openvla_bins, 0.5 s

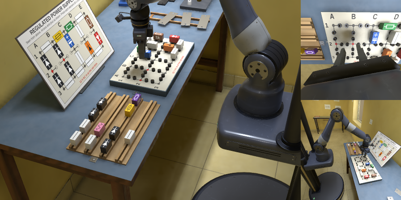R -31 -184 1538, 4 78 63, 7 -63 77, 36. Base. Camera 909, -4 -78 -62

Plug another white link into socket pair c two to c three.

119 181 62 126 72 84 83 128 128 128
